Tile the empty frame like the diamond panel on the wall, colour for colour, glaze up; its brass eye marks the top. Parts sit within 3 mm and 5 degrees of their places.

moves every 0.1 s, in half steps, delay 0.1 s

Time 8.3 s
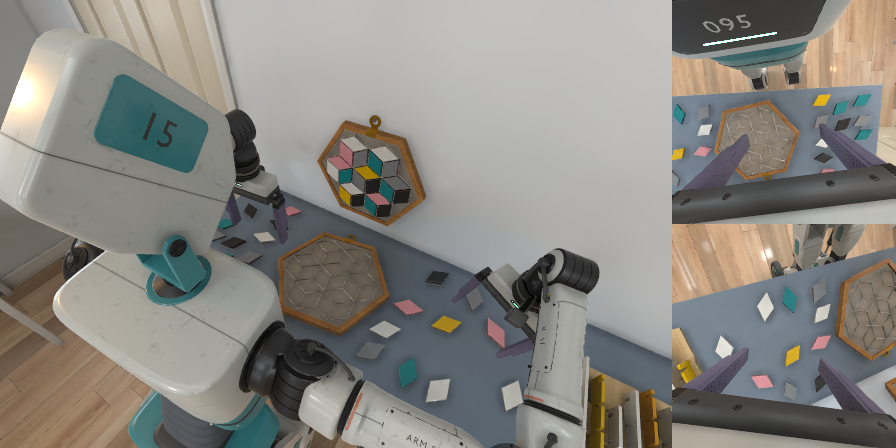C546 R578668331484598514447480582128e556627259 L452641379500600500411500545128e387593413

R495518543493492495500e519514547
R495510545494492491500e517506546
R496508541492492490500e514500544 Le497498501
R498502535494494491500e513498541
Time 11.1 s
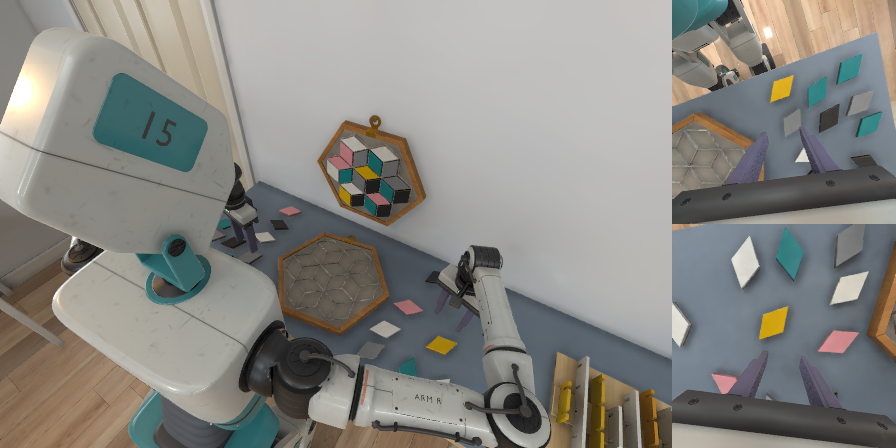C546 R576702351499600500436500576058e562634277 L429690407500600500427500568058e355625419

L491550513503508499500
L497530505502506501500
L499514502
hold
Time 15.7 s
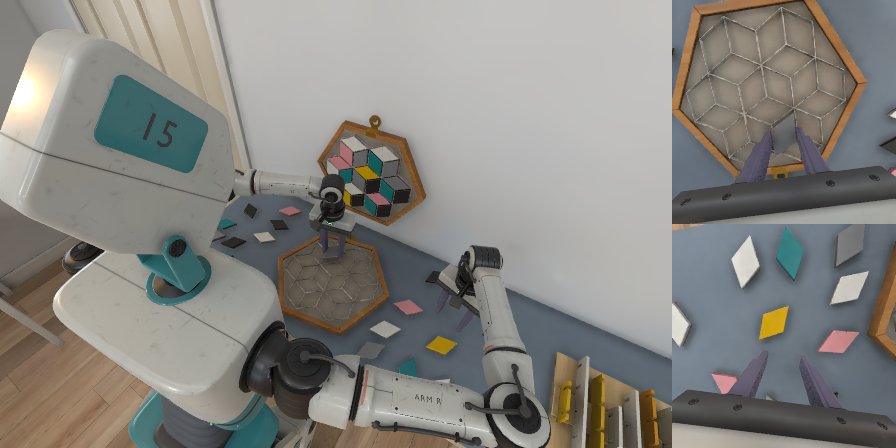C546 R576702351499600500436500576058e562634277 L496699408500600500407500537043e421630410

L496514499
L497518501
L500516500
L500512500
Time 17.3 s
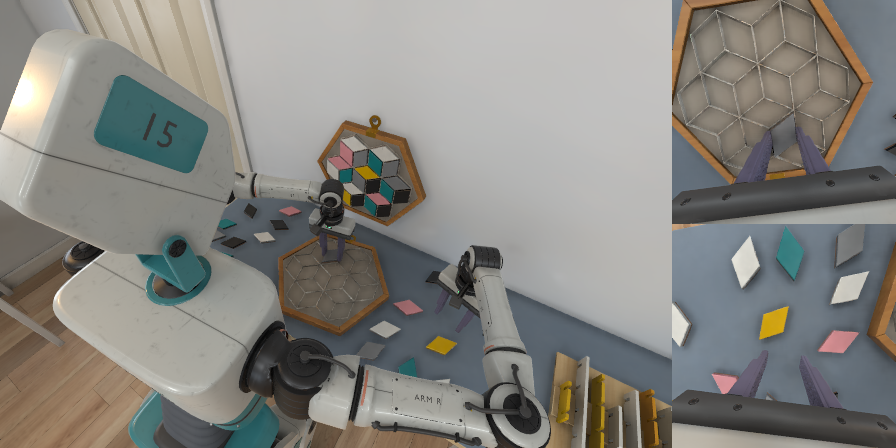C546 R576702351499600500436500576058e562634277 L496703408500600500407500537043e421632410

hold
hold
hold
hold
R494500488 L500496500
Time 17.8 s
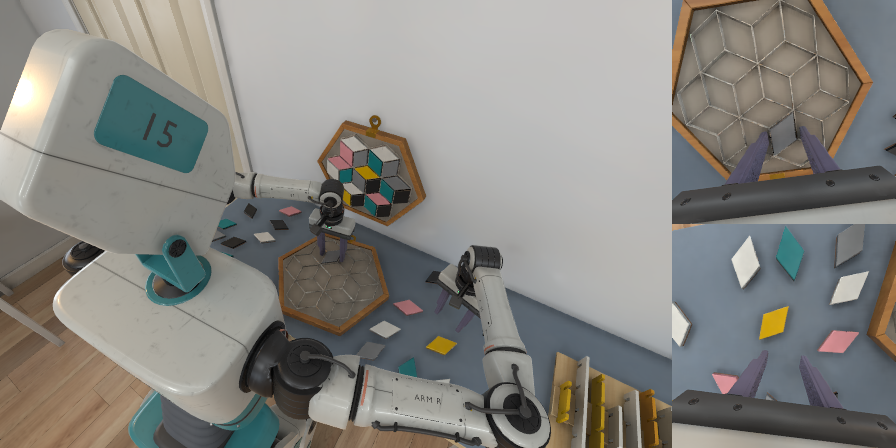C546 R576702351499600500436500576058e562634277 L496703408500600500407500537058e421632410

R481498457500504500500 L500484500
R471498436500508500500 L488470506500496500500
R471498433500508500500 L466454525500488500500
R477500450500506500500 L443454543499480502500
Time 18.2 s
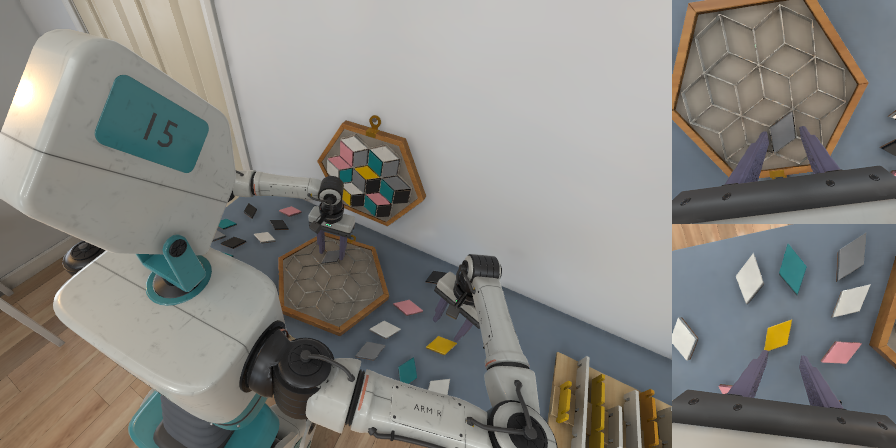C546 R573701343500600500438500578058e560632269 L495700408500600500407500536058e420630411

R488500475 L427470556497472501500
R497500493 L418484562500466500500
L415494563500464500500
L415500563499462502500
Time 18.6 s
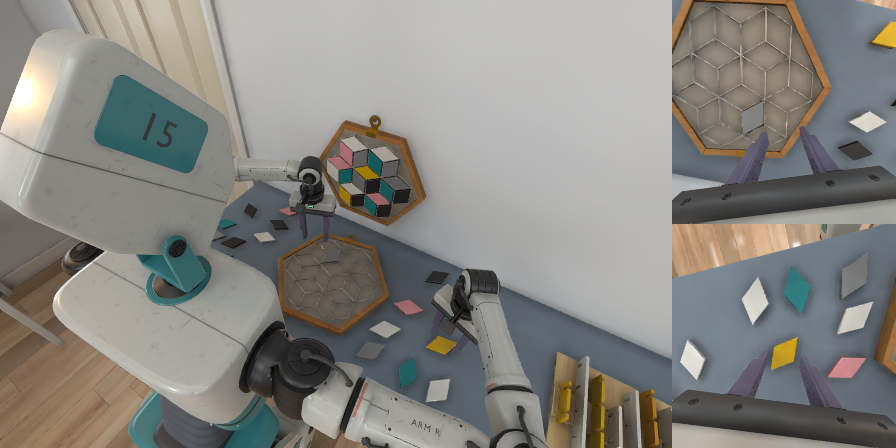C546 R570701336500600500440500580058e558631262 L480693420500600500401500516058e404626418

L415502563499462502500
L414502564499464502500
L414500564500464500500
L415500563500464500500
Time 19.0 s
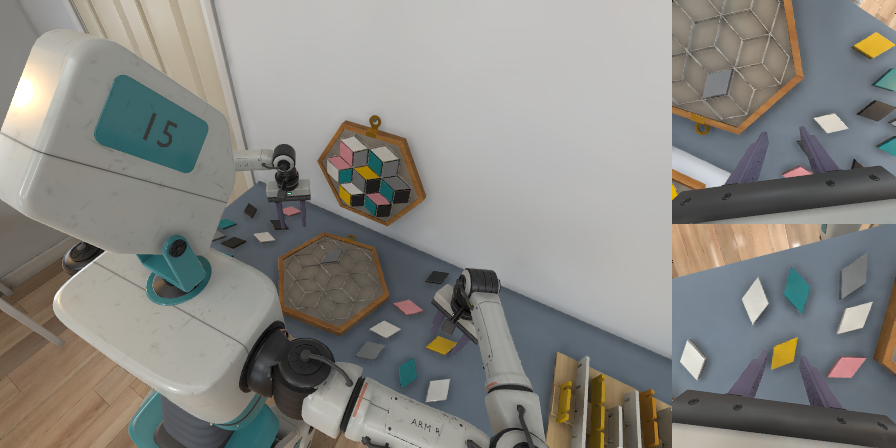C546 R570701336500600500440500580058e558631262 L460693434500600500401500487058e386627422

L415500563501464503500
L415500563501464503500
L414500564500464500500
L414502564500464500500
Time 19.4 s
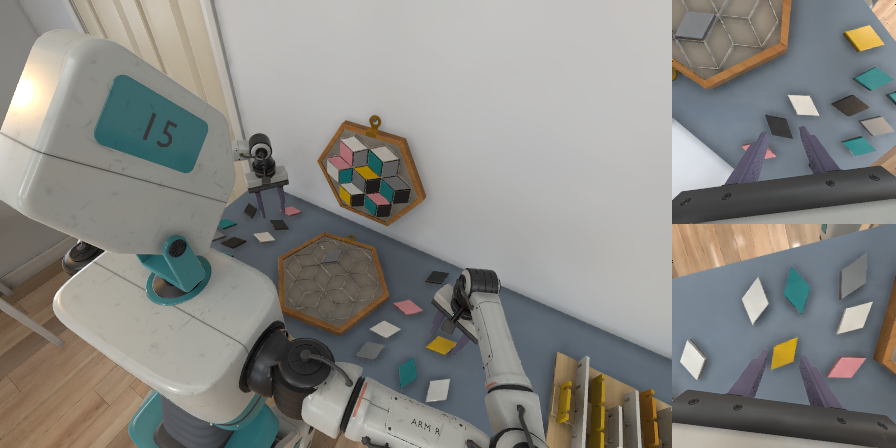C546 R570701336500600500440500580058e558631262 L441692448500600500408500460058e371627422

L415508563500464500500
R500500500 L423518559501464503500
L435530548501466503500
L453536536502470501500
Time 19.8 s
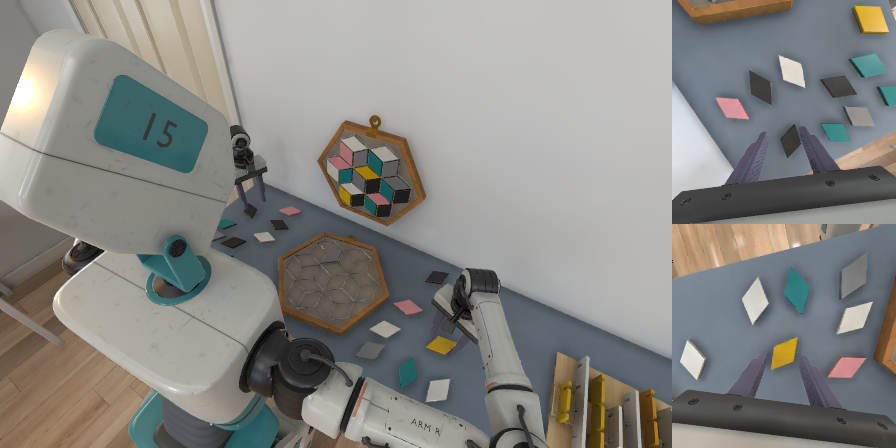C546 R570701336500600500440500580058e558631262 L423694462500600499423500436058e360629421

L475532519500478500500
L491522506500488500500
hold
hold
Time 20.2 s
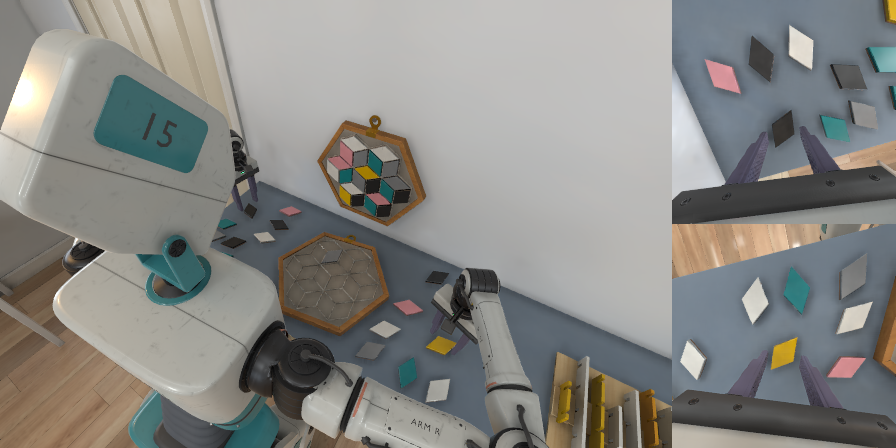C546 R570701336500600500440500580058e558631262 L416701467500600499435500424058e357631420

hold
hold
hold
R500514500
R500528500500502500500
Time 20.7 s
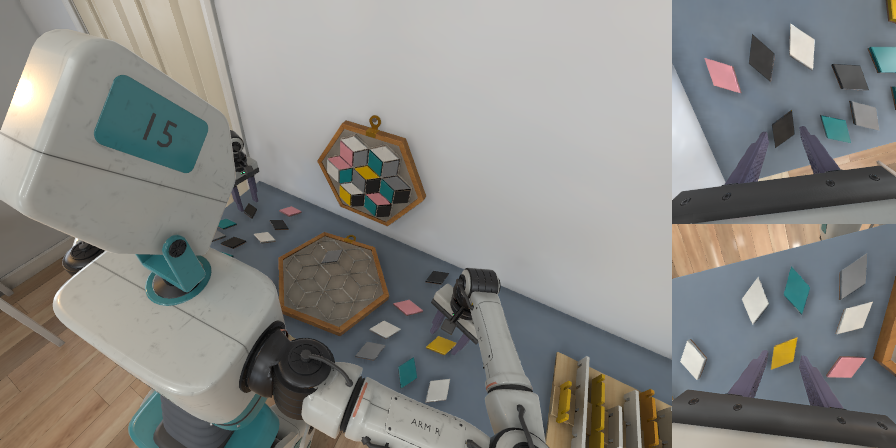C546 R570702336500600500440500580058e558631262 L416701467500600500436500424058e357631420

R500534500 L500500500500498500500
R499530502
R500520500
R500510500
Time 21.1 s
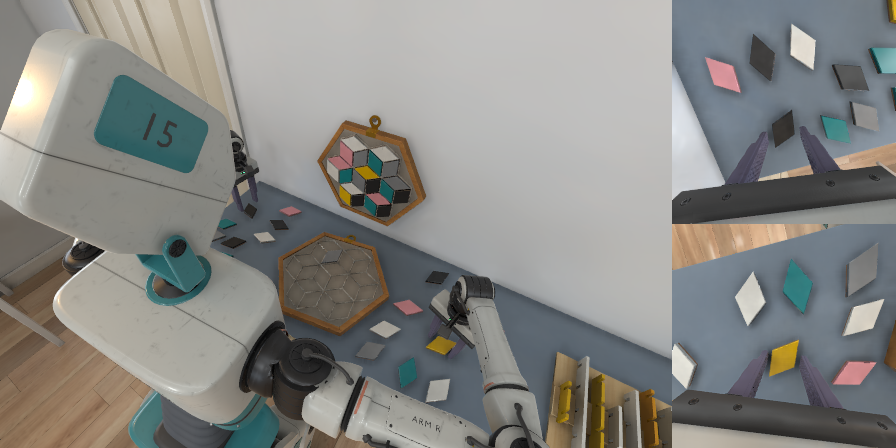C546 R570708336500600500441500581058e558631263 L416701467500600500436500423058e357631420

hold
hold
R500500500500500500483
hold
hold
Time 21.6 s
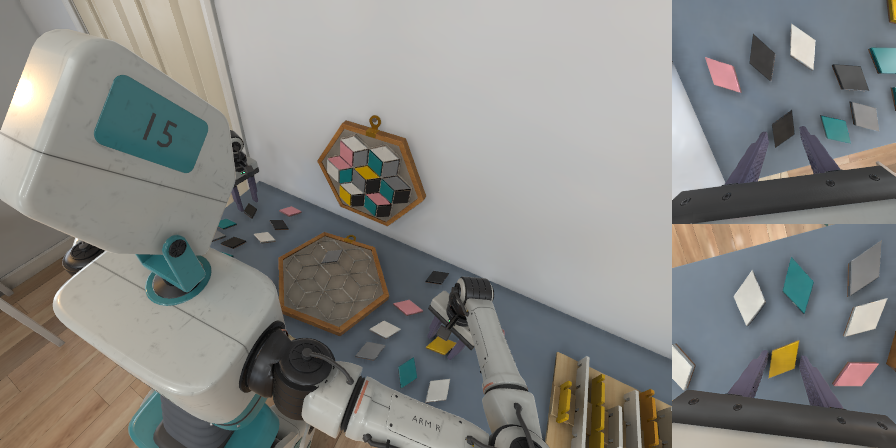C546 R570709336500600500441500581057e558631263 L416701467500600500436500423058e357631420

hold
R500498500500500500490
R500484500
R497466501
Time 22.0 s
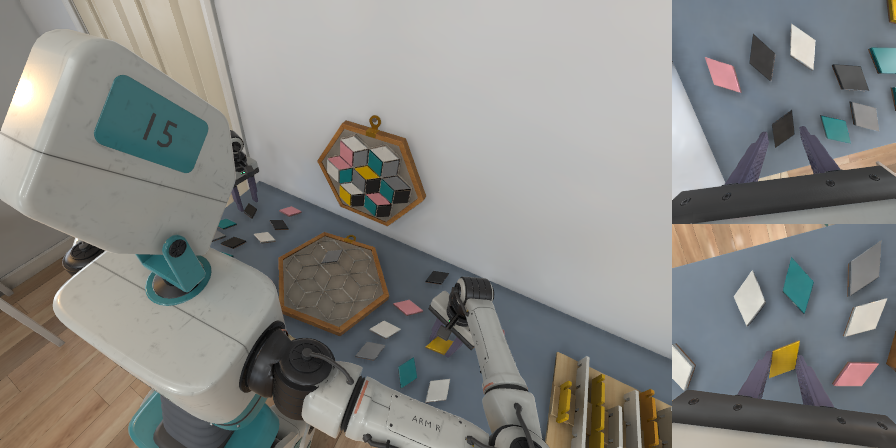C546 R570709336500600500441500581043e558631263 L416701467500600500436500423058e357631420

R484448506500508500500
R466436513500518500500
R444442522500528500500
R425460528499534502500
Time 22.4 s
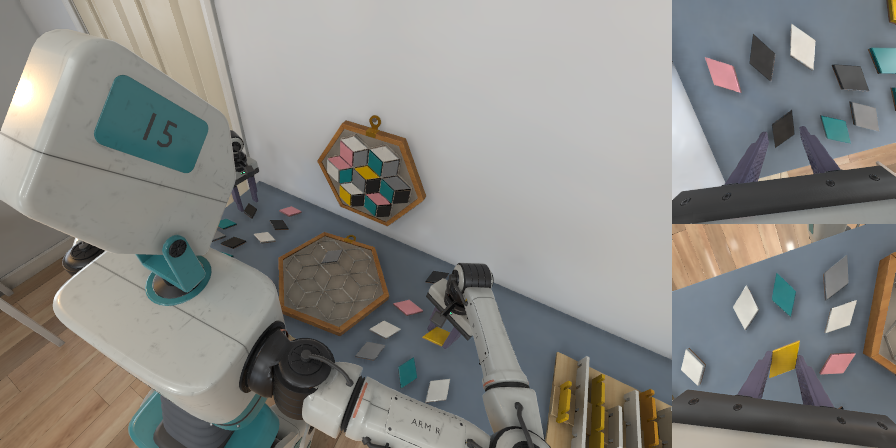C546 R564697338500600501449500586043e558631263 L416701467500600500436500423058e357631420

R415478531499536502500
R412490532499536502500
R411498533500536500500
R411500533500536500500e514506561
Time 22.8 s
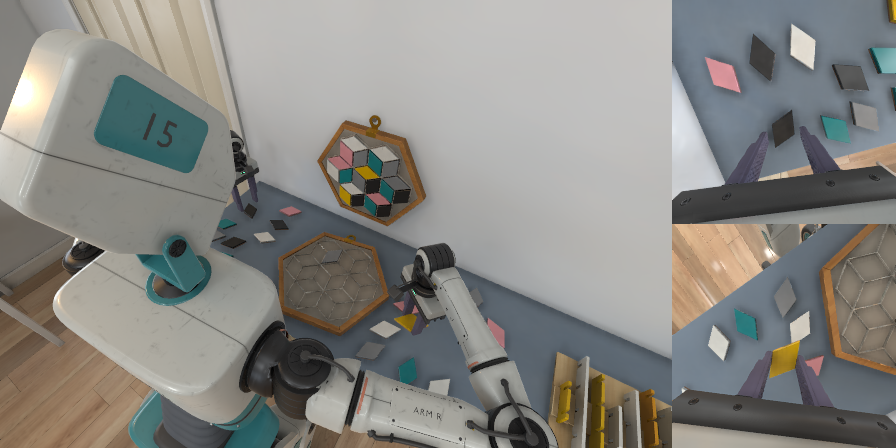C546 R545692345500600500474500597043e561632271 L416701467500600500436500423058e357631420

R410500532501538503500e512500564
R410500532501538503500e509508572
R410500532502538501500e503512583
R411500533500538500500e499510592
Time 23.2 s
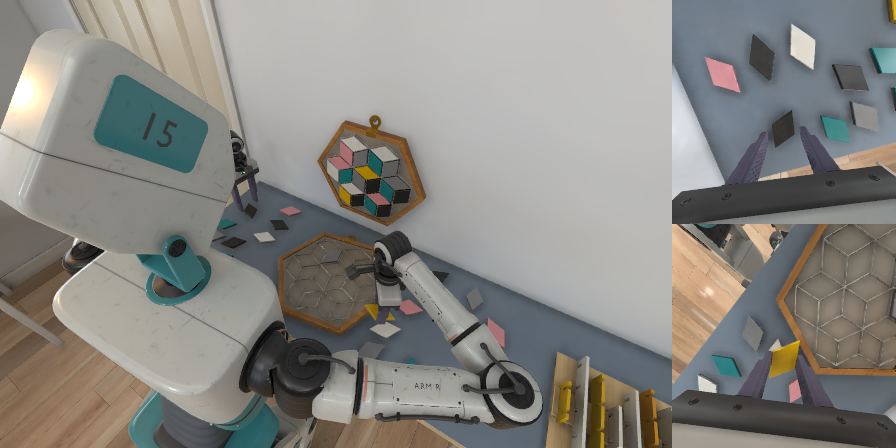C546 R525693352500600500502500600043e563634286 L416701467500600500436500423058e357631420

R411500533500536500500 Le499492502
R410500532501536503500
R410498532501538503500
R411500533502538501500
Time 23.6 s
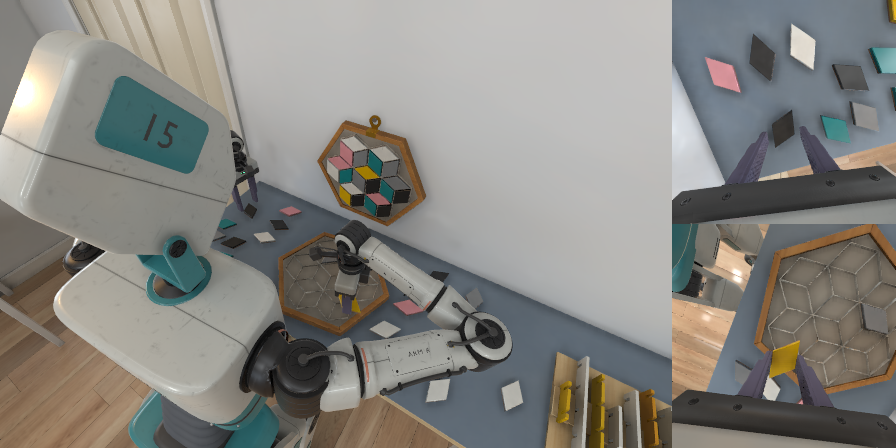C546 R505692359500600500530500595043e561636308 L416701467500600500436500423058e357630420

R411500533502536501500
R411500533502536501500
R411504533500538500500
R412508532500538500500
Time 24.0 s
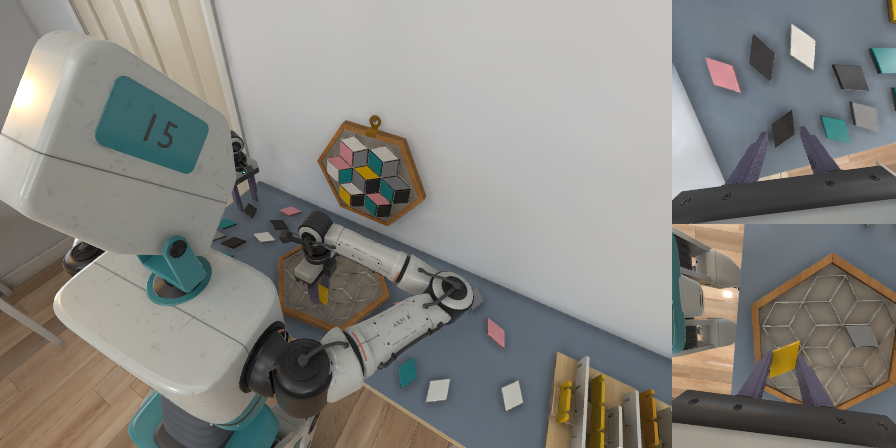C546 R485693367501600500555500583043e552637330 L416701467500600500436500423058e357630420

R425518528502536501500
R441524522502532501500
R463524511501524503500
R485520504502516501500
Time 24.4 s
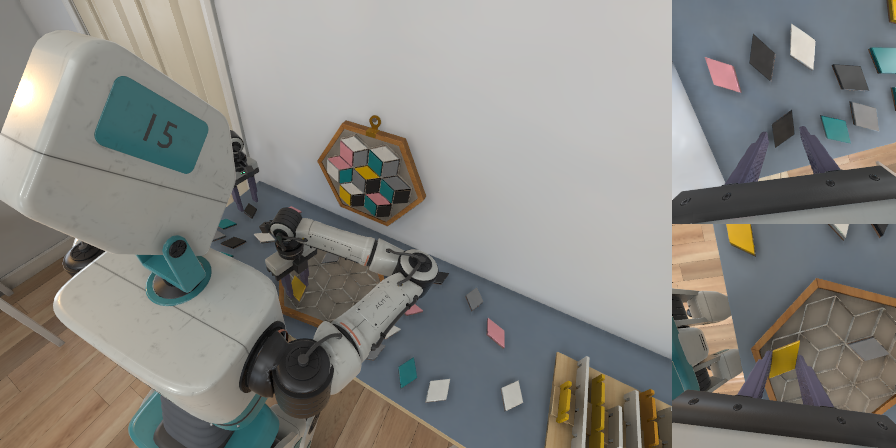C546 R470697372501600499575500566043e540639346 L416701467500600500436500423058e357630420

R496512502502508501500
hold
hold
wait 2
R502506501 L504514501500504500500
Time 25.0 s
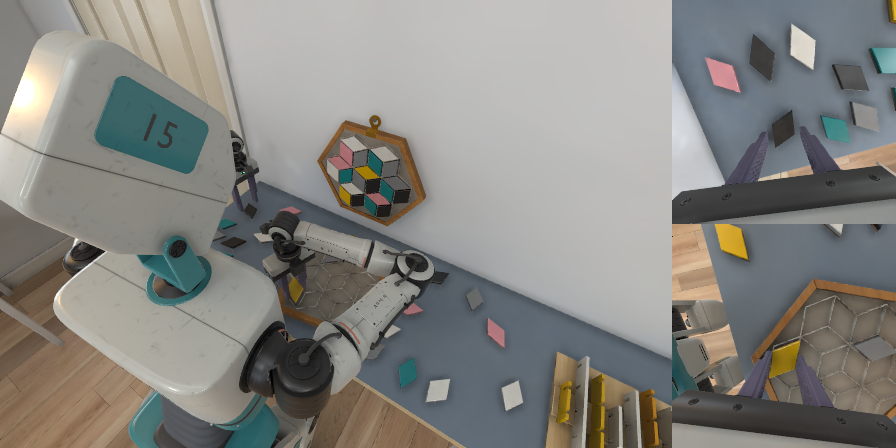C546 R469699373500600500578500562043e539641347 L416701467500600500436500423058e357630420

R502514501500502500500 L508530498500506500500
R502516501 L506534499
R502514501 L500528500
R500512500 L500520500
